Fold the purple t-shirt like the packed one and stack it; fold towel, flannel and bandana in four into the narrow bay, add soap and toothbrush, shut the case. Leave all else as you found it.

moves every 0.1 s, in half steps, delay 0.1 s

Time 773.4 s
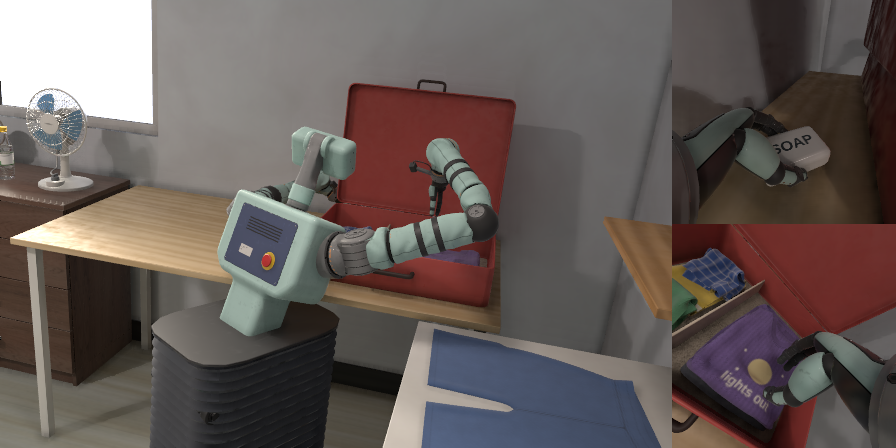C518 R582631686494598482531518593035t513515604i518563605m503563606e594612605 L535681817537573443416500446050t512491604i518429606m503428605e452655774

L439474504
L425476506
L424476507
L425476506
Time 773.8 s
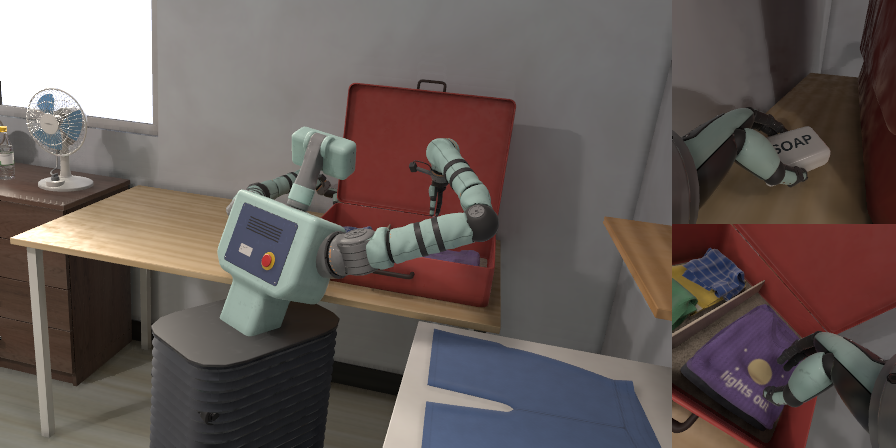C518 R581631686494598482531518593035t513515604i518563605m503563606e594612605 L522676818537573443416500446050t512491604i518429606m503428605e442654774

L427478504
L427478507
L428478503500502500500t503478496e465500495
L435478478503506503500e452504489
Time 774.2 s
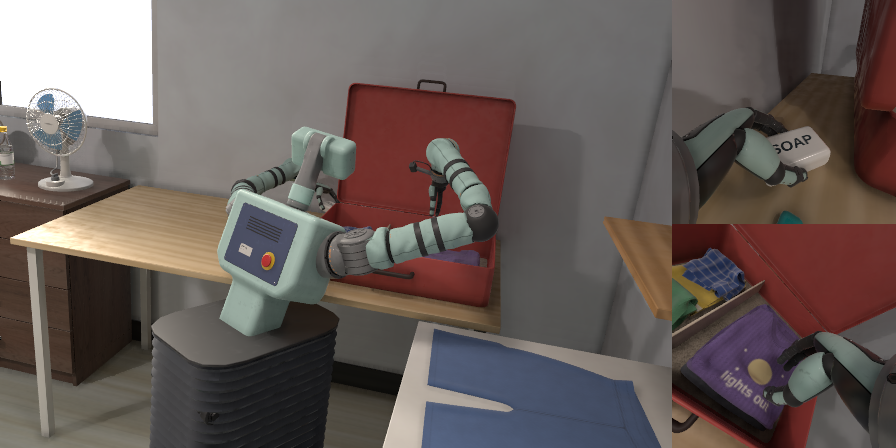C518 R582631686494598483531518593035t513515604i518563605m503563606e594612605 L506672820537573443416500446050t512491604i518429606m503428605e430651774

L444478451507510504500e436496483
L447476438507512504500e431488479
L453480440505512504500e444492480
L472488461502508504500e473502488
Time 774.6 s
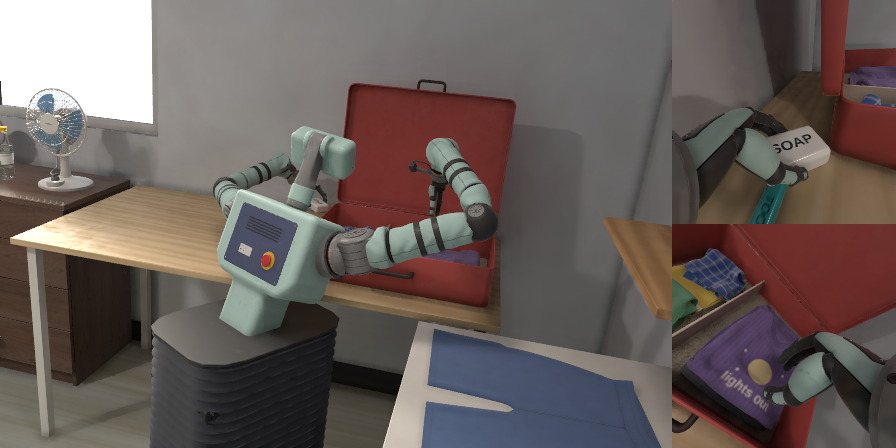C518 R581631686494598482531518593035t513515604i518563605m503563606e594612605 L494668810531577445412501452050t513491604i518429606m503428605e415650770

Le498504499
hold
L500496497
R500494497 L498492496
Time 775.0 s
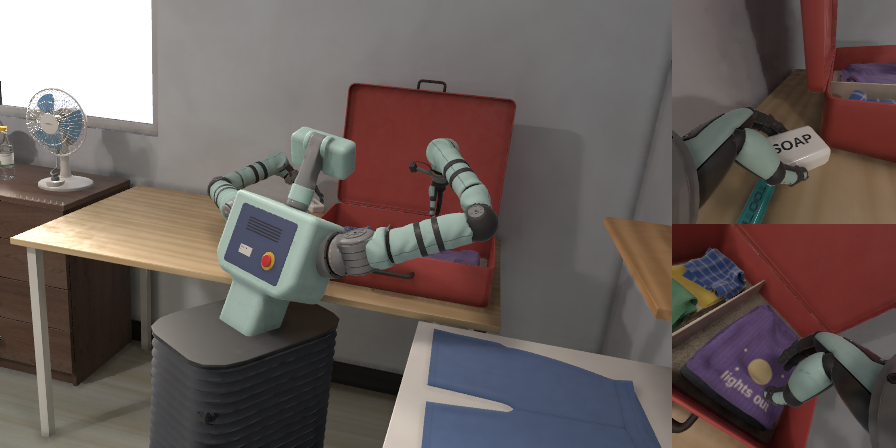C518 R582631686494598482531519593035t513515604i518563605m503563606e594612605 L491667808529578444411500454050t513491604i518429606m503428605e411649768

R497484495501500498500e499492502 L497482495501500498500e506498499
R495468493e494476498 L497466495e510486498
R494454492503500500500e489458494 L495450493501500498500e514472496
R495444493e487448494 L495442493e517464496
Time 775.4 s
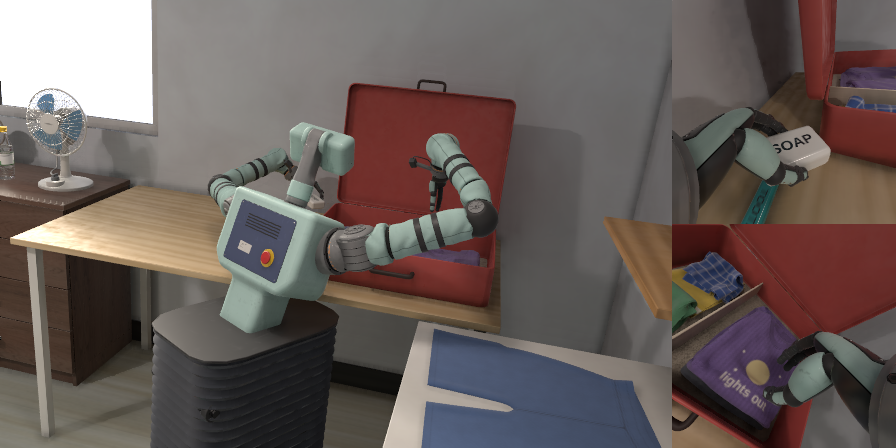C518 R581626686495598483531518593035t513515604i518563605m503563606e593609605 L491662808529578445411501454050t513491604i518429606m503428605e411647767

R499444494501500498500e487446500 L498442496e518460497
R501454498e489454501 L501454498e518464497
R503462500e492460501 L501462498e517468496
R501464498e492460501 L501462498e515466494
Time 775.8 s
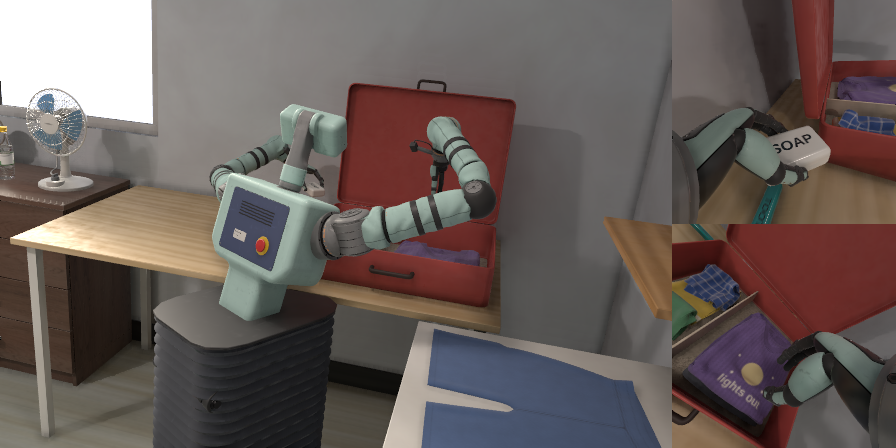C518 R581615685495599484531517594035t513515604i518563605m503563606e590597603 L491651807530578445411501454050t513491604i518429606m503428605e413638766

R500462497500500500500e490460500 L500462497e515464494
R500464497e492462501 L498462496e518466494
R501462498e492460501 L500462497e521464494
R501466498500500500500e492458501 L501464498e522462492
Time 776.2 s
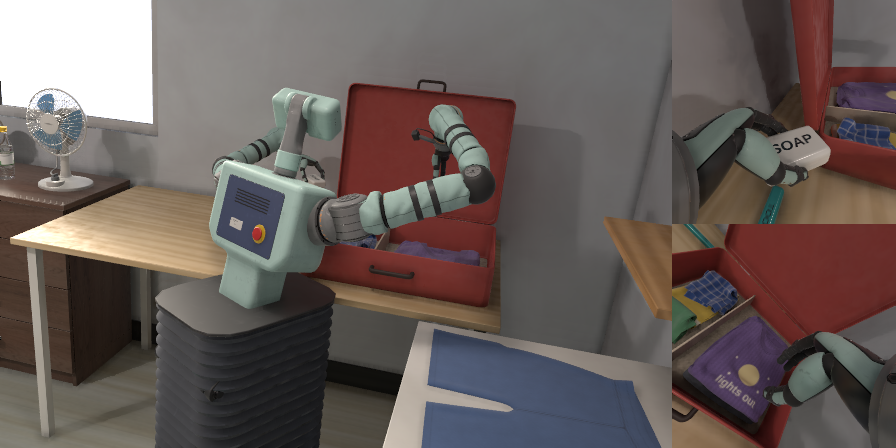C518 R581607686495599484531517594035t513515604i518563605m503563606e588588603 L491643807530578445411501454050t513491604i518429606m503428605e415630765

R503478500499500502500e493464502 L501476498e522466492
R504490501e497482503 L501490498500500503500e518484497
R503498500 L501500498
R500500500 Lt501478496
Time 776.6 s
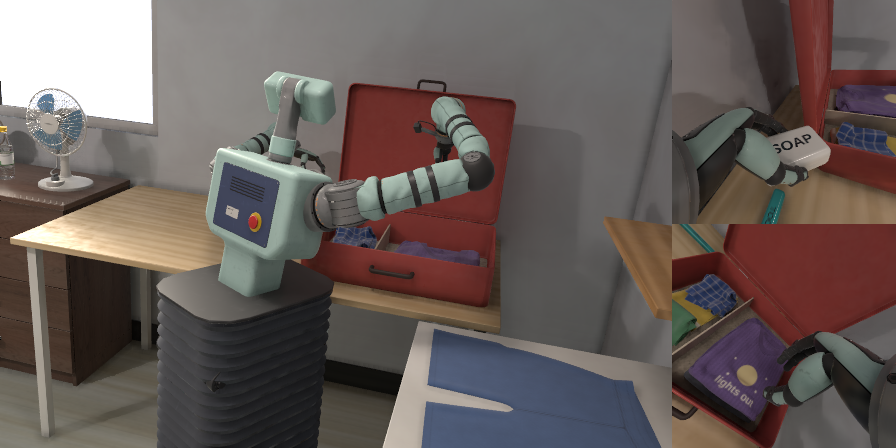C518 R581604686494598483531518593035t513515604i518563605m503563606e586580602 L491640807529578444411500454050t513491604i518429606m503428605e419623763

hold
L498490496
hold
L495492472503504500500
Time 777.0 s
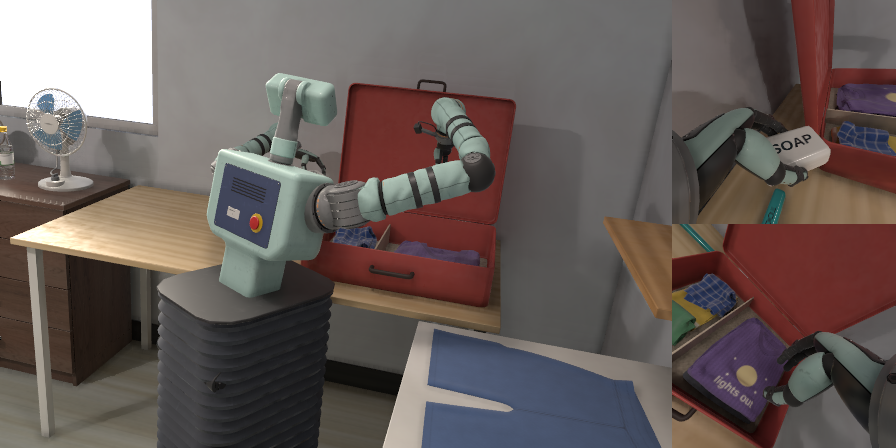C518 R582604686494598483531518593035t513515604i518563605m503563606e586581602 L491640808529578444411500454050t513491604i518429606m503428605e419624763

L490494440504510501500
L487492422504514501500
L488492417504516501500
L488492417504516501500
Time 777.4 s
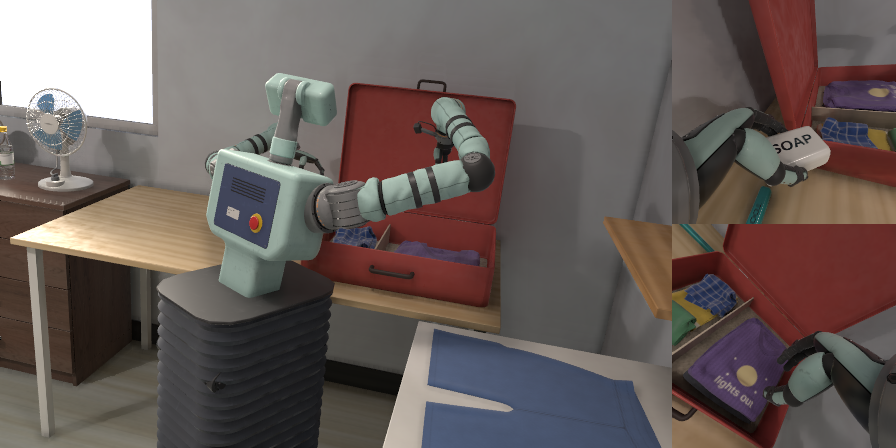C518 R582603686494598483531518593035t513515604i518563605m503563606e586581602 L489640795524580445408501461050t513491604i518429606m503428605e410625761

L487492419504516501500
L504496417503518503500
L527500414502518501500
L542504415503518500500
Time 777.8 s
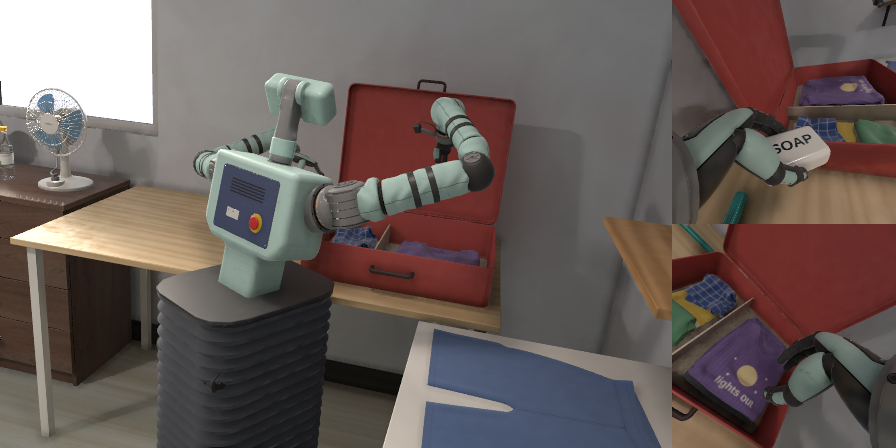C518 R581603686494598483531518593035t513515604i518563605m503563606e586581602 L489640777516583446404500472050t513491604i518429606m503428605e401625757

L545504415503516500500
L544504412503516500500
L544502412503518500500
L544502412503518500500
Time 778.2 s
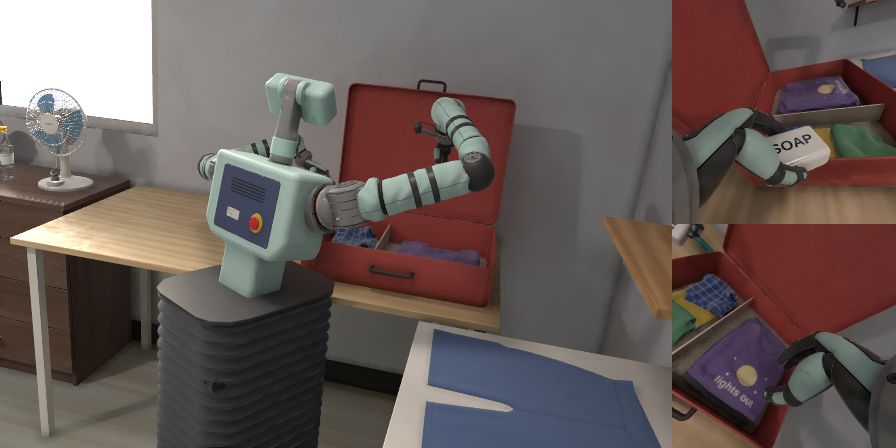C518 R582603686494598483531518593035t513515604i518563605m503563606e586581602 L499642759509584447401501485050t513491604i518429606m503428605e404627758

L543504414503516500500
L543504414503516500500e553524508
L544504412503516500500
L542508418503514500500
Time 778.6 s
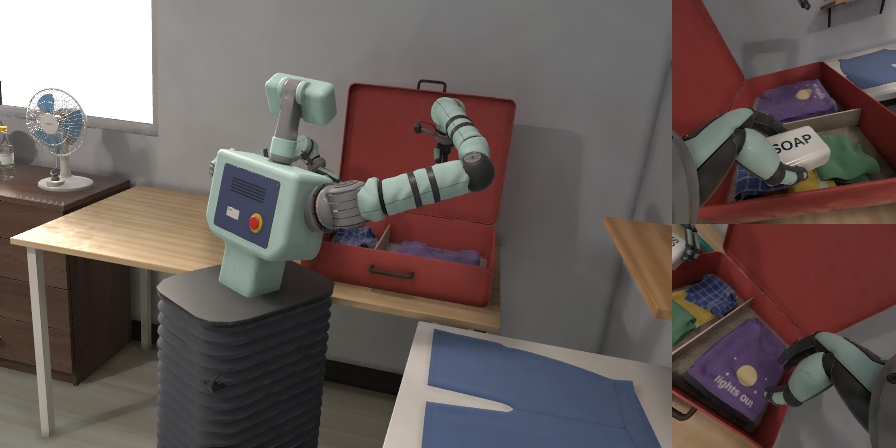C518 R582603686494598483531518593035t513515604i518563605m503563606e586581602 L508644740501586448400500498050t513491604i518429606m503428605e414631760

L534516424501512498500
L530520429501510498500
L530522429501508498500
L530522429501508498500
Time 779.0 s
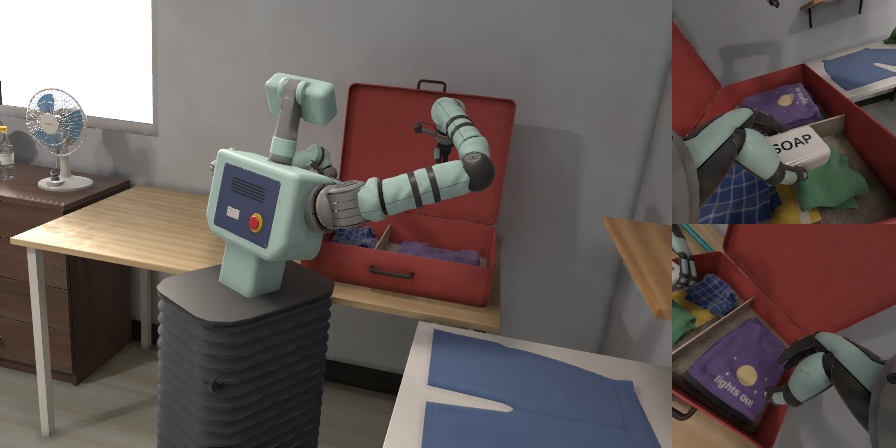C518 R582603686494598483531518593035t513515604i518563605m503563606e586580602 L516648724497586450400500506050t513491604i518429606m503428605e425635761

L529522431501508498500e554534488
L521526450501506498500
L509532476
L501534493
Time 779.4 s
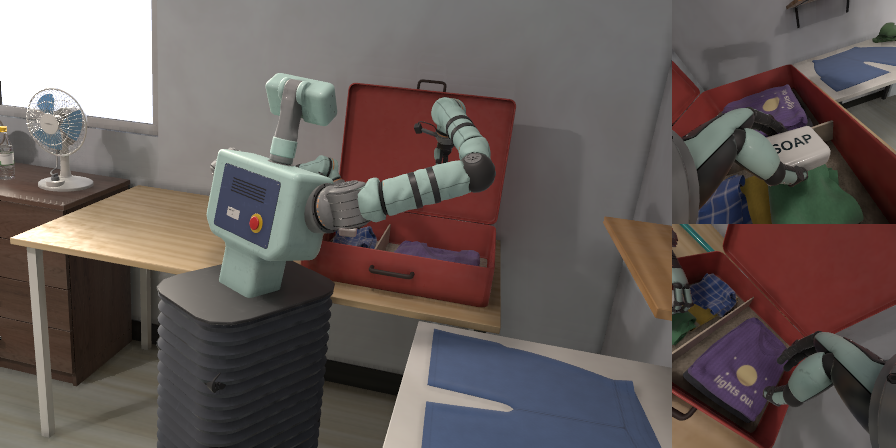C518 R582603686494598483531518593035t513515604i518563605m503563606e586581602 L522655712495587451401500511050t513491604i518429606m503428605e435642759

L498534496
L498536496
L500534497
L500522497
